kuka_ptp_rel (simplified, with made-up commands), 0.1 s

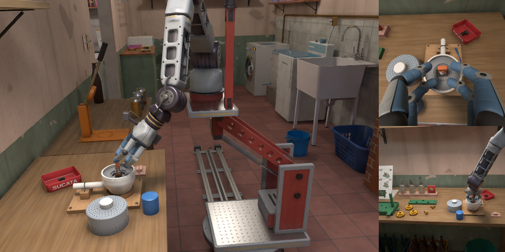R joints -71 47 108 -82 39 -127, 549 515 138, 67 4 -74, 4 -100 -2, 35, tips 19 -26 146, 18 25 146, -18 18 144, -18 -18 144. Torso joints 529. Camera 391 1418 577, -6 -93 -35, -100 8 -3

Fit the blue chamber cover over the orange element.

PTP_REL {A1 -0.01, A2 0.27, A3 -3.58, A4 10.71, A5 0.34, A6 -4.85}
GRIP(55.1)
SET_thumb({thumb_x 0.0, thumb_y -3.6, thumb_z 0.5})
SET_index({index_x 0.0, index_y 3.2, index_z 0.3})
SET_middle({middle_x 0.0, middle_y 4.2, middle_z 0.6})
SET_ring({ring_x 0.0, ring_y -4.2, ring_z 0.6})
